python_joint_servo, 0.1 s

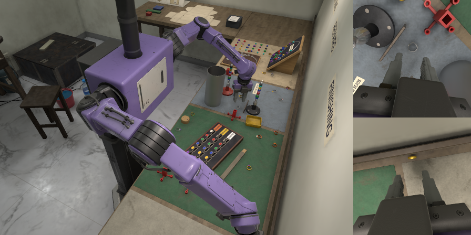R joints 112 17 16 72 -29 -32 24, 656 -276 77, 31 1 -95, 4 -100 0, 38. L joints 131 94 26 110 -76 -83 -17, 385 462 57, 0 -1 -100, -86 -50 1, 37. Torso joints 798. Base. Camera 563 -606 930, -34 62 -70, 88 47 -1
right.servo_j([1.960, 0.294, 0.280, 1.251, -0.503, -0.567, 0.427])
right.gripper.move(0.038)
left.servo_j([2.288, 1.646, 0.462, 1.912, -1.333, -1.445, -0.304])
left.gripper.move(0.037)
torso.move(0.798)
base.move(0.000, 0.000, 0.000)

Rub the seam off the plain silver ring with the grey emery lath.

right.servo_j([1.923, 0.285, 0.282, 1.217, -0.503, -0.555, 0.421])
left.servo_j([2.271, 1.611, 0.429, 1.898, -1.361, -1.375, -0.318])
